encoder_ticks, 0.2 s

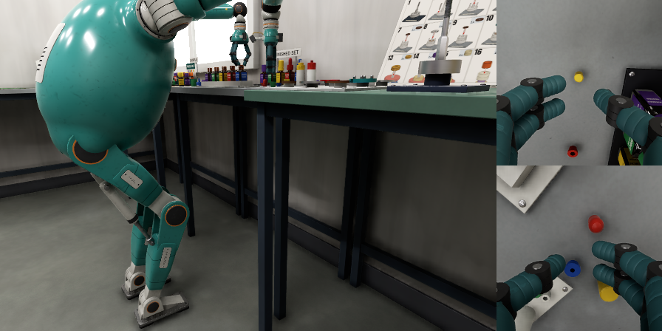R joints 135 65 -98 100 111 -81 12, 518 -157 924, -1 0 -100, 68 73 0, 23, tips 0 -21 145, 12 19 147, -12 20 146. L joints 136 57 -97 73 -66 89 41, 607 177 971, 0 0 -100, 100 0 0, 24, tips 0 22 146, 12 -20 146, -12 -20 146. Torso joints 371. Base. Camera -270 -1100 883, 56 78 -28, 81 -58 -2
3587,2793,931,3185,3315,1131,2182,23,0,-21,145,12,19,147,-12,20,146,3592,2698,940,2873,1297,3059,2520,24,0,22,146,12,-20,146,-12,-20,146,371,0,0,2048

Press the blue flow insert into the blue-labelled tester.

3562,2814,925,3166,3299,1137,2029,24,0,-21,145,12,20,147,-12,20,147,3592,2698,940,2873,1297,3059,2520,24,0,21,146,12,-20,146,-12,-20,146,371,0,0,2048
